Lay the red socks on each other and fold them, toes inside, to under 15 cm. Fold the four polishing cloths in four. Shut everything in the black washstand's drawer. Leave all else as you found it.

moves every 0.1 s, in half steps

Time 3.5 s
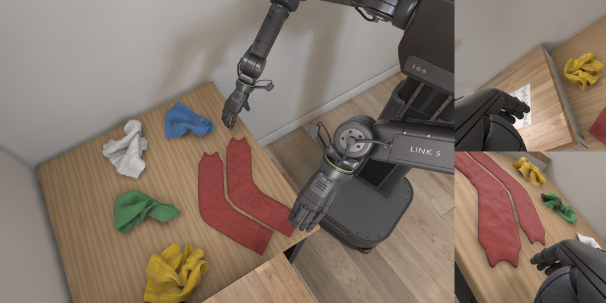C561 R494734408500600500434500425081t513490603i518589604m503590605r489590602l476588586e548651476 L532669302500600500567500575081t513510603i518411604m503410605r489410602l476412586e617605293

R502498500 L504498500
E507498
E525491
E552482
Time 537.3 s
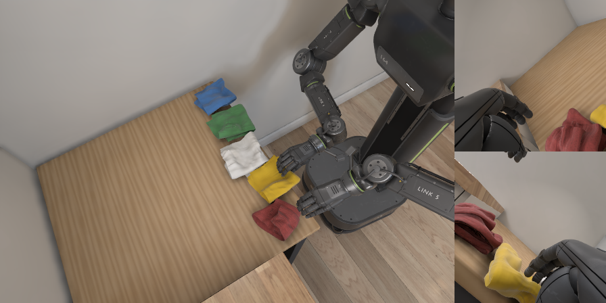C561 R534741356449581471429441460040t512513605i518566605m503566605r489566602l477568592e560718454 L543709318475597500590524535068t512501605i518421605m503420605r489420602l477420590e635656283

R527472520t500498500i500501500m500501500r500501500l500501500e541528517
R527470524t500496500i500504500m500504500r500504500l500504500e544526520
R526468530t500499500i500501500m500501500r500502500l500502500e546526525
R526466537t500497500i500503500m500503500r500503500l500503500e547524528
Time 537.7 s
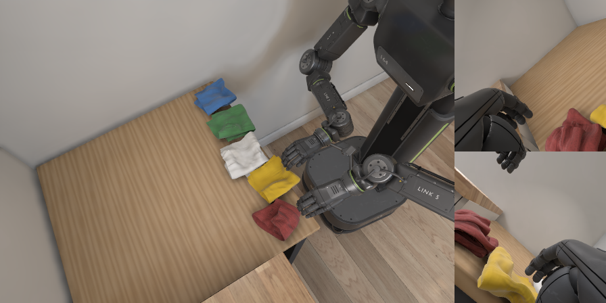C561 R538736360449581471429441460046t512510605i518569605m503569605r489569602l477571592e566722457 L543709318475597500590524535068t512501605i518421605m503420605r489420602l477420590e635656283

R526468537e545522527
R519476527e533514520
Re520508510
hold
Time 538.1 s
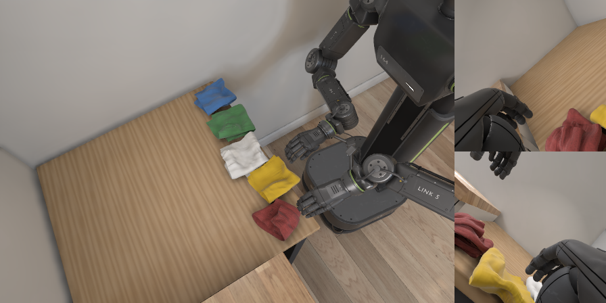C561 R540733364449581471429441461049t512508605i518570605m503570605r489571602l476572592e572725460 L543709318475597500590524535068t512501605i518421605m503420605r489420602l477420590e635656283

hold
R501498503
hold
R501500507t500497500i500503500m500503500r500503500l500503500
R497512529498500506500e524506531
R493526553493500512500e533506561
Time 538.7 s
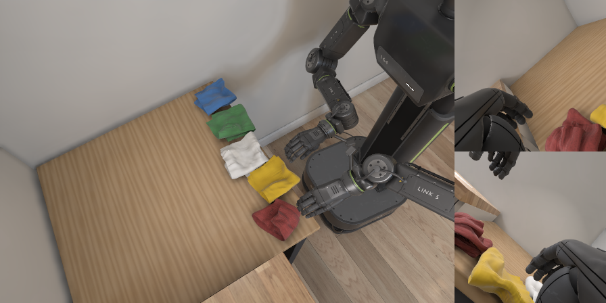C561 R540732364449581471429441461052t512507605i518572605m503572605r489572602l476575592e573725462 L543709318475597500590524535068t512501605i518421605m503420605r489420602l477420590e635656283

R490536572491500516500t500495500i500504500m500504500r500504500l501503499
R491540580491500518500t500496500
R489542584490500520500t500494500i500506500m501506500r501506500l500505498
R485546583490500520500i500504500m501504500r501504500l500503499
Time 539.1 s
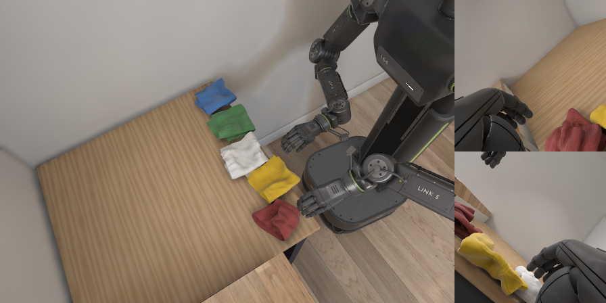C561 R538739376441574467435433464062t512502605i518577606m503577606r489577602l477578591e578725475 L543709318475597500590524535068t512501605i518421605m503420605r489420602l477420590e635656283

R481556572491500518500t500494500i500506500m500506500r500506500l500504498
R474568558491500518500
R469578550491500516500t501495500i500505500m500505500r500505500l500504498e497488527
R466582545491500516500m500504500r500504500l499505498
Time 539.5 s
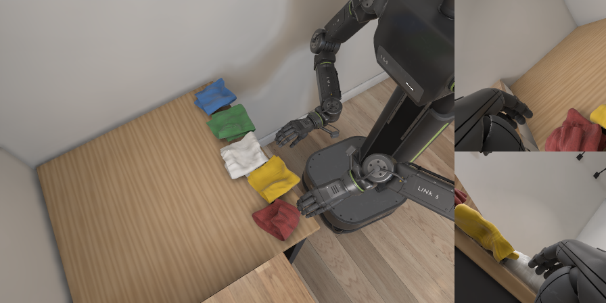C561 R534748386434566464442425468075t512496605i518583606m503583606r489583602l478580590e579722484 L543709318475597500590524535068t512501605i518421605m503420605r489420602l477420590e635656283

R465584544491498516500t500496499i500504500m500505500r500505500l499506497
R465584542491498516500t500497499i500503499
R465584542491500516500t500496499i500504499m500504500r500504500l500504498
R466578540491500516500t500497499
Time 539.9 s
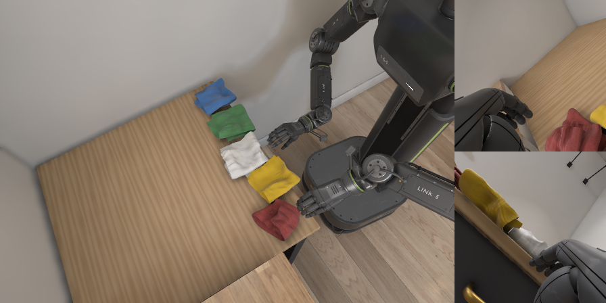C561 R528762393429558460450418472081t513492604i518586605m503588606r489588603l477585587e578722484 L543709318475597500590524535068t512501605i518421605m503420605r489420602l477420590e635656283

R475556529
hold
R496512509497500501500
R500504504
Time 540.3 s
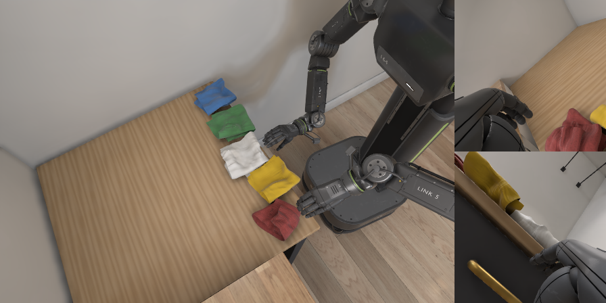C561 R525768396426553459454415474081t513490603i518588604m503589606r489590603l477587586e578723482 L543709318475597500590524535068t512501605i518421605m503420605r489420602l477420590e635656283

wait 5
R500500500
hold
hold
hold
hold
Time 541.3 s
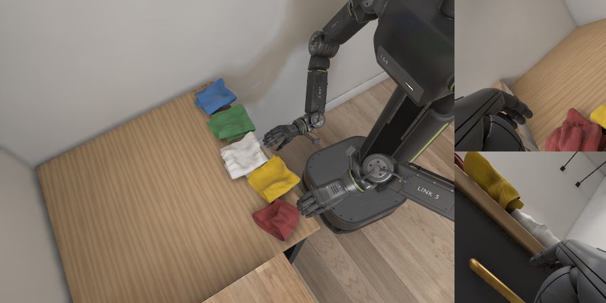C561 R524769396426553458454415474081t513490603i518588604m503589606r489590603l477588586e578723482 L543709318475597500590524535068t512501605i518421605m503420605r489420602l477420590e635656283

Rt514505501i500505498m500503499r500501499
Rt539531498i501515493m500513497r499506497l499502499
Rt550557484i503526483m500523493r498517492l496505497
Rt535576467i504526481m500530486r497522489l493511492
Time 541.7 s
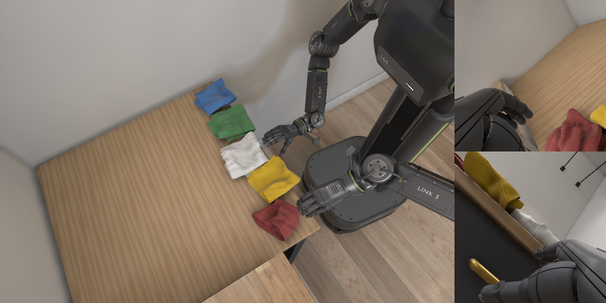C561 R524769396426553458454415474068t558525598i520606595m503606601r488601598l475591584e578723482 L543709318475597500590524535068t512501605i518421605m503420605r489420602l477420590e635656283

Rt501572461i503517486m501526485r497523485l492512490
Ri502508492m501516488r498513490l493512488
Rt482523487i501503496m500505495r499508492l496504495
Ri500495503m500498501l498502497
